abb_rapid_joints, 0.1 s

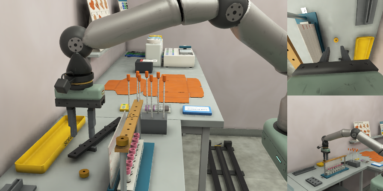R joints -28 51 -17 59 14 72 104, 669 229 133, 0 0 -100, 100 -2 0, 35. Torso joints 533. Camera 451 895 442, 9 -95 -30, -100 -9 0
MoveAbsJ [-28.5,51.3,-17.5,58.6,14.1,71.7,104.2], vmax, fine, tool0;
g_MoveTo 35.2;
Set_torso [533.4];

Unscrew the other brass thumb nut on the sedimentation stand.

MoveAbsJ [-31.0,47.6,-18.5,58.6,13.8,75.6,109.2], vmax, fine, tool0;
